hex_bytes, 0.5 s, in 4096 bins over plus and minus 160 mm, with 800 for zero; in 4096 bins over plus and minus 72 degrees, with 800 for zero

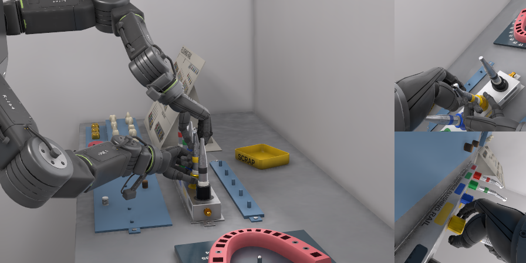R -12 459 1379, 91 42 -3, 3 0 100, 40, tips 13 13 104, 20 65 105, 5 65 106, -8 34 55, -18 33 50. L -15 382 1380, -1 100 0, -100 -1 -5, 8, tips 11 -28 104, 18 -50 106, 3 -47 106, -11 -41 103, -24 -42 92. Base. Camera 514, -1 25 97, 100 3 0

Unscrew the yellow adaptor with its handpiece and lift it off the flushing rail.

8067F77FA9307FB891A8D80285A7FE8007AD7FD8007928018008008008008008007F78038038027FF355FFF800800800800800800800800800800800800800800800800800800
